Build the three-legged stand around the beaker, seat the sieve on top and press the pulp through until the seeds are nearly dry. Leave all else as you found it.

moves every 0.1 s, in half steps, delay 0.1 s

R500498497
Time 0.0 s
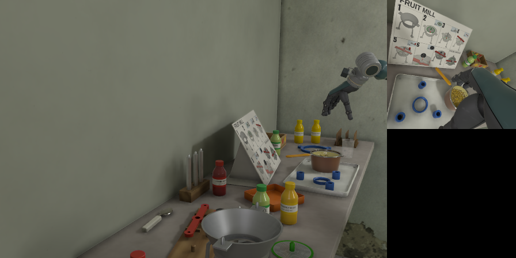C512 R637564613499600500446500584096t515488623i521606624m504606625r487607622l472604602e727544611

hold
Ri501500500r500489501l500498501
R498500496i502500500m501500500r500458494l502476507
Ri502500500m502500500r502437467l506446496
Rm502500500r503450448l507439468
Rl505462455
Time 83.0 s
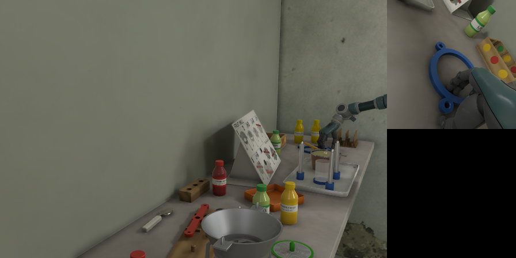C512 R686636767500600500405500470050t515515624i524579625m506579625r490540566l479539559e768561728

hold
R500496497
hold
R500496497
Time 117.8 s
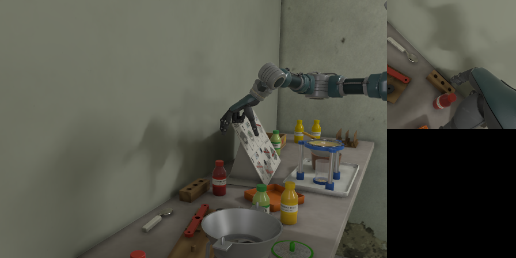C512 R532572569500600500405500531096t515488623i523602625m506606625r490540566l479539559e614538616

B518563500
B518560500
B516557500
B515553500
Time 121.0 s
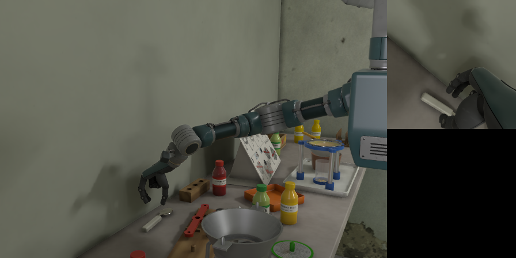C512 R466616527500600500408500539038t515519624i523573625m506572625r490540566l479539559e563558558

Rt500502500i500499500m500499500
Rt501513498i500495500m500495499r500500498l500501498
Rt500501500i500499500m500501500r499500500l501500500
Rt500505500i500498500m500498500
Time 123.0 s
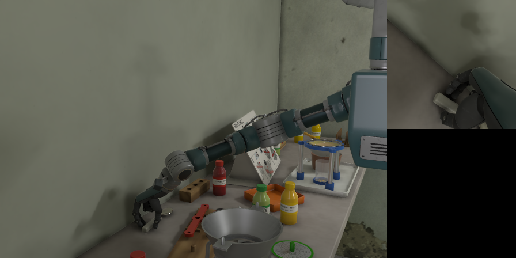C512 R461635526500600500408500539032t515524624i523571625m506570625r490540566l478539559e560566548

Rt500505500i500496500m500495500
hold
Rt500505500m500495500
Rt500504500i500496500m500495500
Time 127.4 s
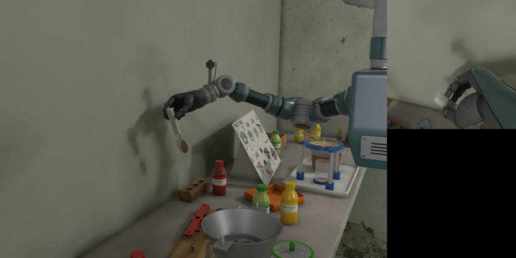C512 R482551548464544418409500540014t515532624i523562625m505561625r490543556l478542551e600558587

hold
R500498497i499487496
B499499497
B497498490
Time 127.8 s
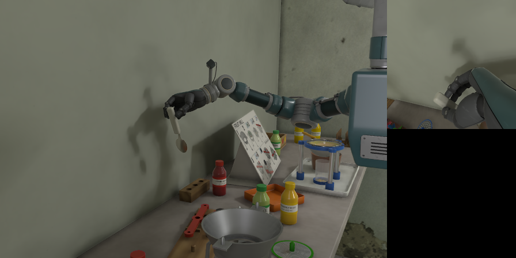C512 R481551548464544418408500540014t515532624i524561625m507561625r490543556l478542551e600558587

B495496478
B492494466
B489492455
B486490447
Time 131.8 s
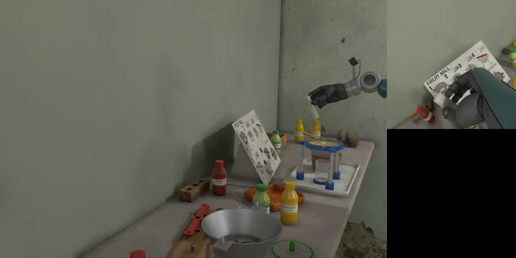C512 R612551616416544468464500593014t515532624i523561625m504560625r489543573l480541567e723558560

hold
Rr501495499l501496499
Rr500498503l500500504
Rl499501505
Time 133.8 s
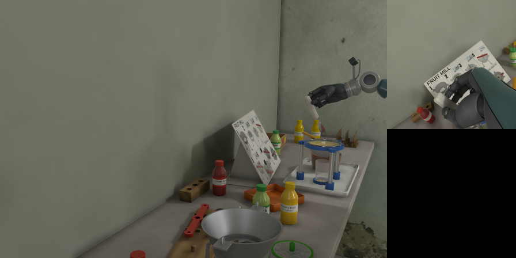C512 R612551616416544468464500593014t515532624i523561625m504560625r490537592l480540584e723558560

Rr500500504l500501503
hold
Rr500500504l500501503
Rr500501504l500501503
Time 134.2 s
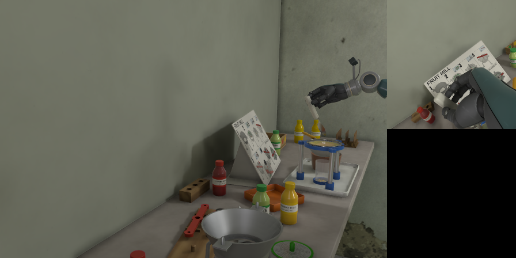C512 R612551616416544468464500593014t515532624i523561625m504560625r490537596l480540587e723558560

Rr500501504l500501503
Rr500501504l499501503
Rr500501504l499501503
hold
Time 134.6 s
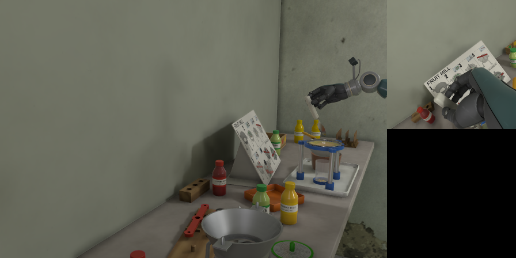C512 R612551616416544468464500593014t515532624i523561625m504560625r490539601l479541590e723558560

hold
hold
Rr500502504l500501503
hold
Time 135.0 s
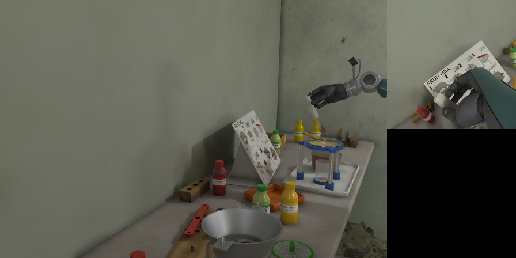C512 R612551616416544468464500593014t515532624i523561625m504560625r490539603l479542592e723558560

Rr500502504l500501503
Rr500502503l499501503
Rr500502503l499501503
Rr500502503l499502503
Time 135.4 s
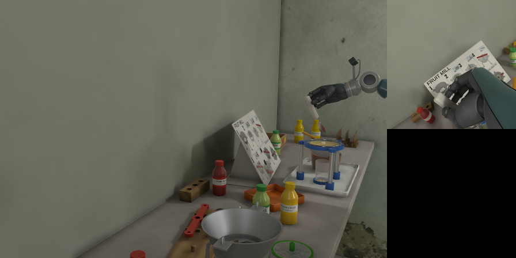C512 R612551616416544468464500593014t515532624i523562625m504560625r490542609l478544597e723558560

hold
hold
hold
R500514500502500501500
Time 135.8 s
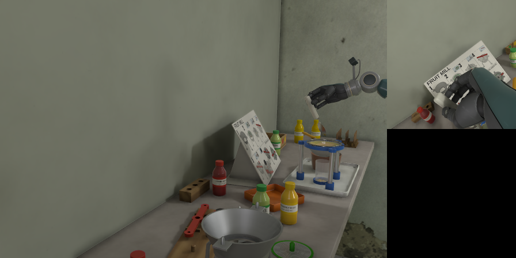C512 R612551616416544468464500593014t515532624i523562625m504560625r490543611l477545599e723558560

R500532503504500501500
R502548507506500502500
R501554508507500504500
R501552508507500504500
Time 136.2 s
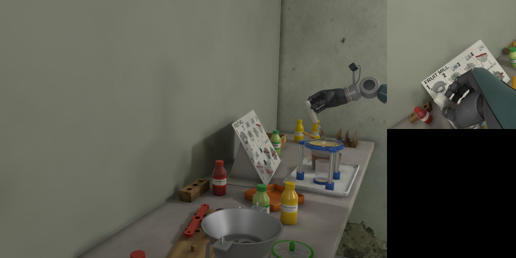C512 R613557617416544469464497593014t515532624i523562625m504560625r490543611l477545599e723562558

R502544507506500502500
R502532501
R498522499
R497518497
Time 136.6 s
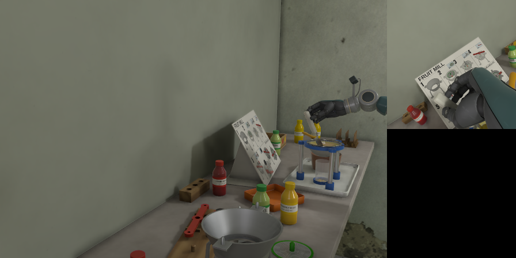C512 R613567619415544470464493593014t515532624i523562625m504560625r490543611l477545599e722568556

R498518496
R498520496
R498518496
R498510496
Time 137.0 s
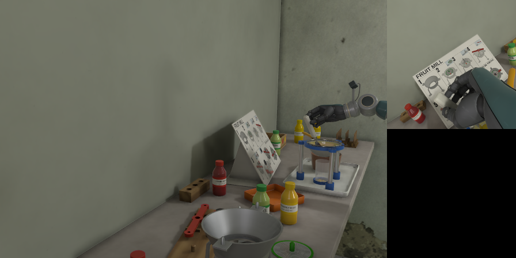C512 R613571619415544470464493593014t515532624i523562625m504560625r490543611l477545599e722570555

hold
hold
hold
R500498497
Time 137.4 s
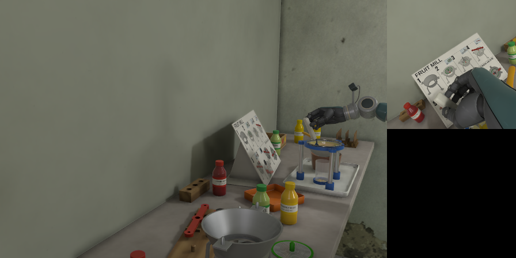C512 R613573619415544470464493593014t515532624i523562625m504560625r490543611l477545599e722571554

R516500506
R538504514
R522506505
R476508488
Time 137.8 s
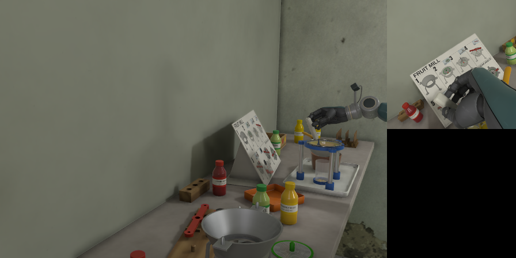C512 R618573621415544470464493593014t515532624i523562625m504560625r490543611l477545599e724571553

R443506474
R436506474
R474506488
R524506505r499501502l499502502
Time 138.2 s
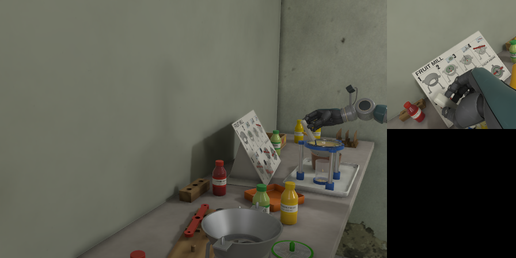C512 R608575617415544470464493593014t515532624i523561625m504559624r490543611l477545599e719572555

R555506519
R560506520r499501503l500502502
R523504507l500501502
R474506488r499504504l500501502
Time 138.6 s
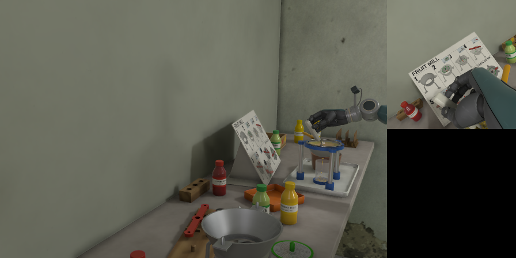C512 R618575621415544471464493593014t516531624i523562625m504559624r489542611l477548601e723572553

R444508476r500506505l499501502
R437504472
R472504486
R520502504
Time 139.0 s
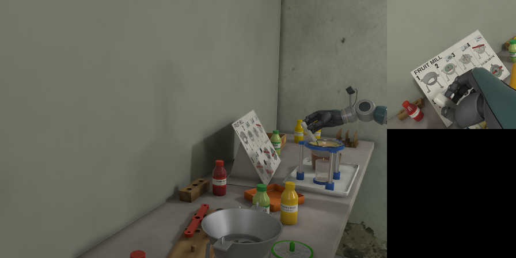C512 R608576617416545470464493593014t516531624i523562625m504559624r490541611l476549604e719573555

R554504517
R561506521
R523506507
R475510486
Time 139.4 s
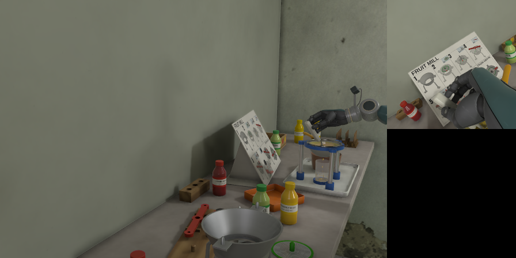C512 R618575621415544471464493593014t516532624i523562625m504559624r490541611l476549604e723573553

R444510476
R437504472
R471502485r499507504l499503502
R520502504r498510506
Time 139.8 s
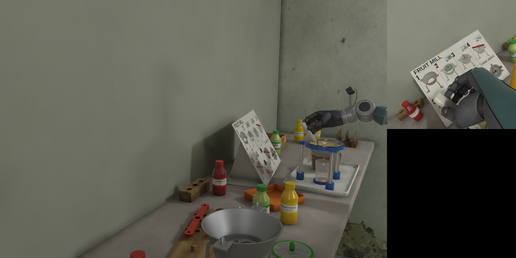C512 R608577617416545470464493593014t516531625i523562625m504559624r490540610l476549604e719573554

R554504517l499502502
R561506521r497510506l500502502
R523506507r497510506l500501501
R475510486r498510506
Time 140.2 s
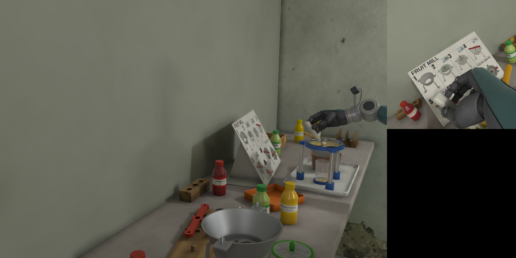C512 R618576621415544471464493593014t516532624i523562625m504559624r489543611l475552607e722574553

R446510477
R437504472r500500502
R472502484r501499502
R521504503r501498501
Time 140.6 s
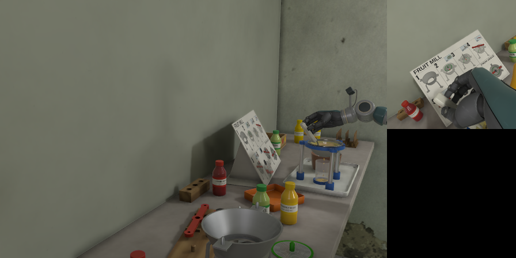C512 R608577617416545470464493593014t516531624i523562625m504559624r489542610l474552607e718574554

R554502517r500499502
R560504520r500503504
R523506507r499507506
R476510488
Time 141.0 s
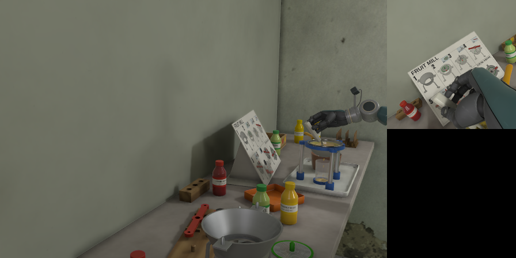C512 R618576621415544471464492593014t517531624i523562625m504559624r490540610l475552607e722574552

R446510477
R438504473r499508505
R471502485r498510507
R520504504
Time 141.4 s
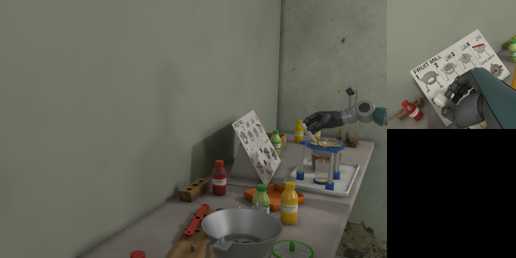C512 R608577618416545470464493593014t516531624i523562625m504559624r490539609l475552607e718575554

R554506517r498510507
R560506520r498510507
R523506507r499510507
R476512488
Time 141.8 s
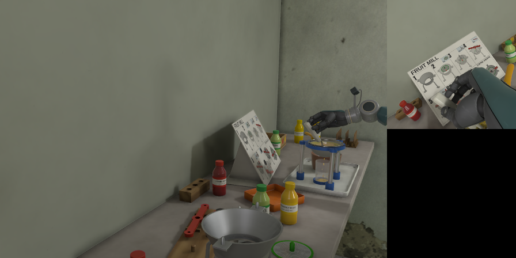C512 R618576621415544471464492593014t517532624i523562625m504559624r489542611l474552607e722575552

R447512476r500503504
R437504472r500504504
R471502485r499506505
R520502504r499508506
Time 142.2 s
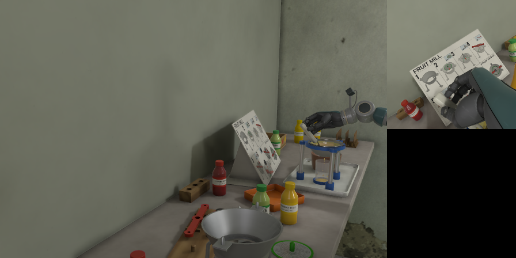C512 R609578618416545471464493593014t517531624i523562625m504559624r490540609l475552607e718575554

R555504516r498509506
R560506520r498510507
R523508507
R476512488
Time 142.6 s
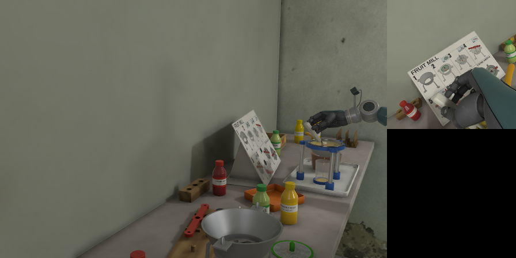C512 R618576621415544471464492593014t517532624i523562625m504559624r489543610l475552607e721575552

R449512477
R438504473r500501503
R471502485
R519504503
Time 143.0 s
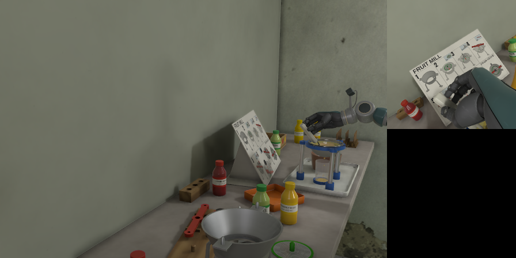C512 R609578618416545471464493593014t517531624i523562625m504559624r489542609l475552607e718576553

R535504509
R519504503r500505505
Rr500507505
hold
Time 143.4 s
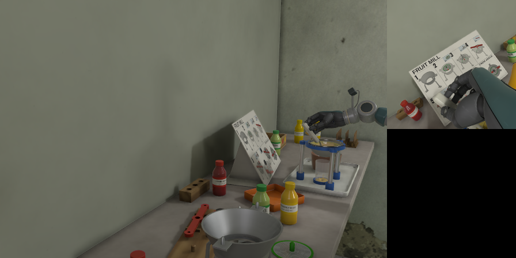C512 R613577619415544471464493593014t517531624i523562625m504559624r490540609l475552607e720576553

hold
hold
hold
hold
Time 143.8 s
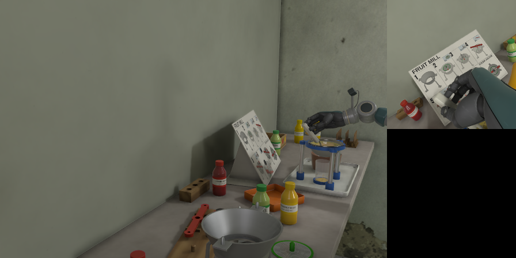C512 R613578619415545471464493593014t517532624i523562625m504559624r490540609l475552607e720576553

hold
R500498497
R500494497
hold
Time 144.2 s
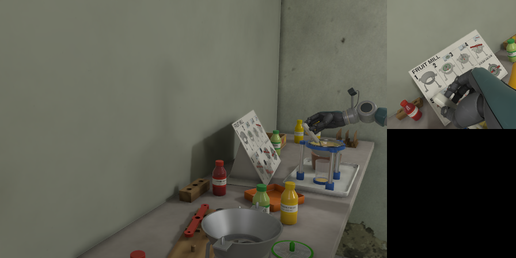C512 R613577619415545470464493593014t517532624i523562625m504559624r490541609l475552607e720576553

hold
hold
hold
hold
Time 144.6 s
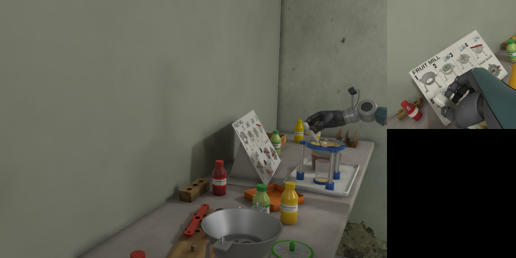C512 R613577619415544470464493593014t517532624i523562625m504559624r490541610l475552607e720576553

hold
R516504503
R538506511500500503500
R522508505
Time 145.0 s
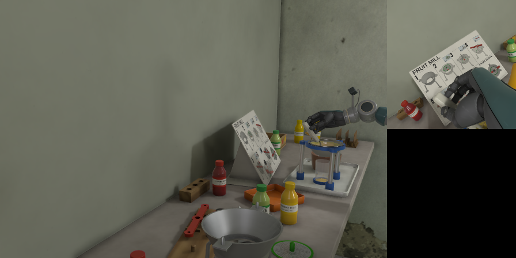C512 R614577620415544470464493593014t517531624i523562625m504559624r490541610l475552607e720576552

R479510487
R447510476
R437502472r499501503
R471500485
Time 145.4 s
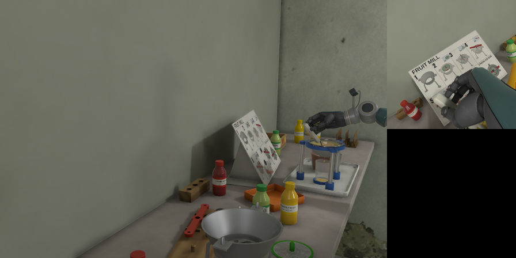C512 R613578619415544471464493593014t517531624i523562625m504559624r490541609l475552607e719576552

R520502504
R554504517r499503504
R561504521r499505505
R523506507r499507506
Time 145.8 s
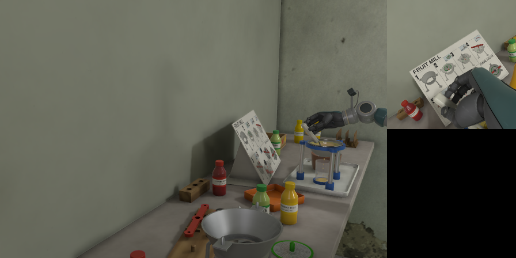C512 R614577619415544471464492593014t517531624i523562625m504559624r489540609l474552607e720576552

R476512488
R447510478r500505505
R438502473r500507505
R471500485r500510507
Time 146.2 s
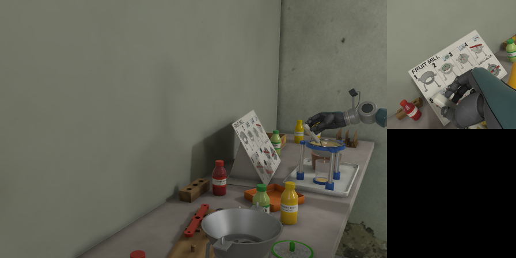C512 R612578619415544471464493593014t517531624i523562625m504559624r490539608l474552607e719577552

R520502504
R554502517r499510507
R561504521
R525506508
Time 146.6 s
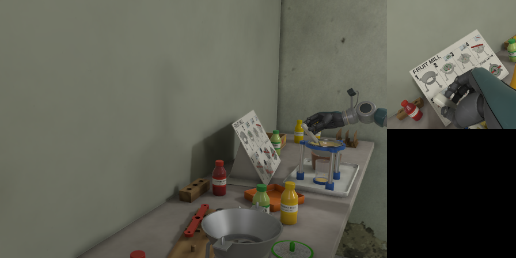C512 R616577620415544471464493593014t517532624i523562625m504559624r490541609l475552607e721577551

R476512488
R449512477
R438502473r500501503
R471498485r500501503
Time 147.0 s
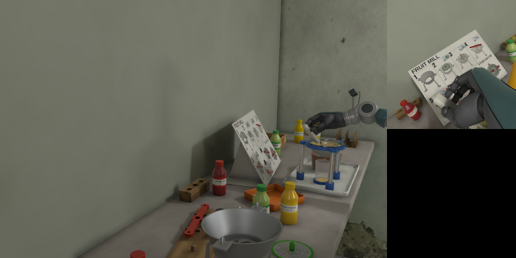C512 R613578619415545471464493593014t517532624i523562625m504559624r489542608l475553607e719577552

R520502504
R552504516
R560504520r499503504
R526506507r499505505
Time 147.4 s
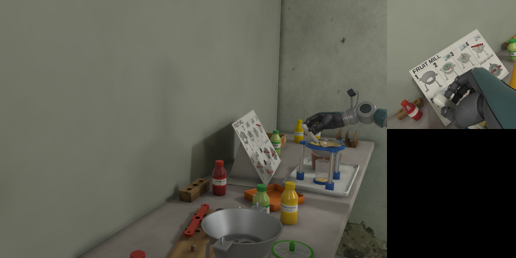C512 R614578619415544471464493593014t517531624i523562625m504559624r490540608l475553607e719577552

R478512489
R450512478r500505505
R441502473r500506505
R472500484r500508506
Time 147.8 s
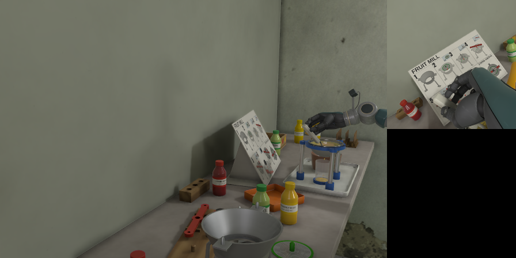C512 R612579619415544471464493593014t517531624i523562625m504559624r490540608l475552607e718578552

R519502503r499510507
R549504516
R558504521r498510507
R525506508
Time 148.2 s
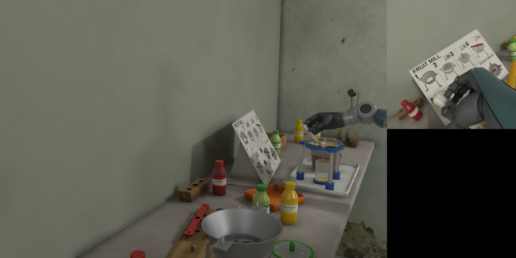C512 R614578619415544471464493593014t517531624i523562625m504559624r490541609l475553607e719578551

R479512490
R452512479
R440504472r500500503
R472500484r500499502
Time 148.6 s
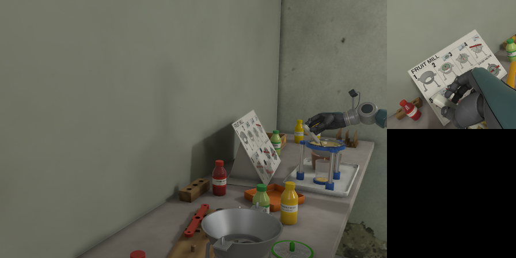C512 R611579619415544471464493593014t517532624i523562625m504559624r489542608l475552607e717578552

R519500503
R549502516r500501503
R558504521r500504504
R526508507r500506505
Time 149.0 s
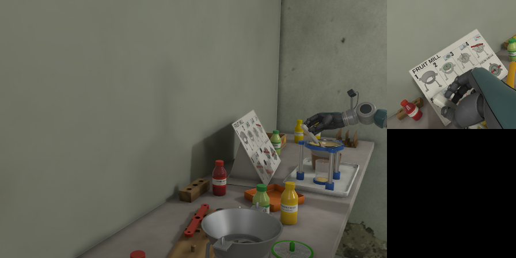C512 R615578620415544471464492593014t517531624i523562625m504559624r490540608l474552607e719578551

R481514489
R452512479r499506505
R442502476r499507506
R471500485r498509507l499501501
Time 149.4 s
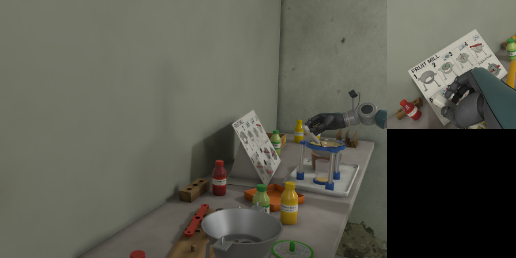C512 R611579618415544471464493593014t517532624i523561625m503559625r490540608l475552606e716579552

R517502502
R551504515r497510507l499501502
R561504521i498488496r498510507
R526510509
